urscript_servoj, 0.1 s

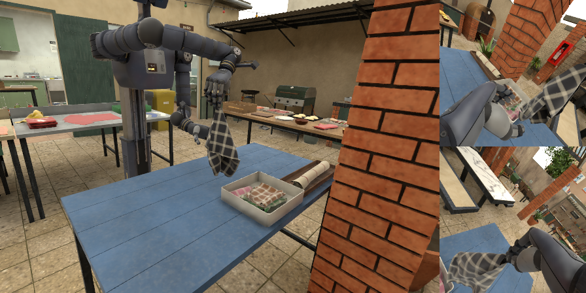R joints 98 3 -106 65 72 -114 129, 605 -97 414, -2 -19 -98, 27 -95 18, 0, tips 16 44 124, 21 52 126, 6 48 126, -13 47 121, -28 49 109. L joints 1 2 -50 98 -60 -60 144, 501 -35 231, 75 -53 -41, -58 -82 0, 57, tips 15 -11 125, 21 -83 125, 4 -83 125, -13 -84 122, -28 -85 109. Torso joints 905. Base. Camera 1106 -750 529, -56 76 -32, 79 61 4
servoj([1.7032, 0.0461, -1.8574, 1.1417, 1.2518, -1.9947, 2.2532]) # right
rq_move(255) # right
set_thumb([0.016, 0.044, 0.124]) # right
set_index([0.021, 0.052, 0.126]) # right
set_middle([0.006, 0.048, 0.126]) # right
set_ring([-0.013, 0.047, 0.121]) # right
set_little([-0.028, 0.049, 0.109]) # right
servoj([0.0254, 0.0387, -0.8690, 1.7187, -1.0515, -1.0450, 2.5077]) # left
rq_move(103) # left
set_thumb([0.015, -0.011, 0.125]) # left
set_index([0.021, -0.083, 0.125]) # left
set_middle([0.004, -0.083, 0.125]) # left
set_ring([-0.013, -0.084, 0.122]) # left
set_little([-0.028, -0.085, 0.109]) # left
set_torso([0.905])
set_base([0.000, 0.000, 0.0000])

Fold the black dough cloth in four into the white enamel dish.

servoj([1.7028, 0.0453, -1.8573, 1.1395, 1.2521, -1.9950, 2.2531]) # right
rq_move(254) # right
set_thumb([0.021, 0.081, 0.101]) # right
set_index([0.019, 0.027, 0.114]) # right
set_middle([0.005, 0.036, 0.119]) # right
servoj([0.0765, -0.0091, -0.8747, 1.6231, -1.0708, -1.0683, 2.5548]) # left
rq_move(101) # left
set_thumb([0.015, -0.010, 0.124]) # left
set_base([0.000, 0.000, -0.0004])
